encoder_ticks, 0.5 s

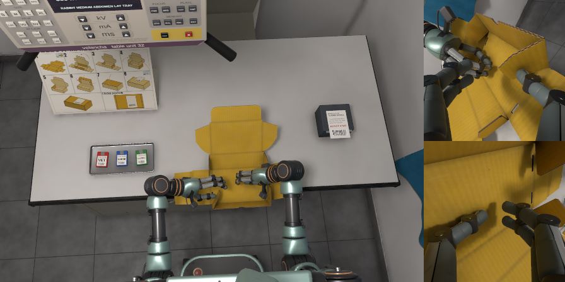R joints 5 -4 98 32 -97 -75, 460 -80 827, 7 59 -81, 13 80 59, 19, tips 0 -18 144, 12 18 147, -12 18 146. L joints 0 -3 101 57 -95 -61, 419 22 878, 1 -86 -50, -35 47 -81, 60, tips 0 40 145, 12 -38 147, -12 -37 146. Torso joints 738. Base. Camera 128 66 2234, 33 -2 -94, -5 -100 1
2108,2005,3166,2416,944,1194,19,0,-18,144,12,18,147,-12,18,146,2050,2016,3192,2699,963,1358,60,0,40,145,12,-38,147,-12,-37,146,738,0,0,2048

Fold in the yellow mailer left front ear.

2108,2007,3154,2416,950,1190,37,0,-35,149,12,18,146,-12,18,146,2001,1962,3174,2699,997,1299,58,0,37,145,12,-38,147,-12,-38,146,738,0,0,2048
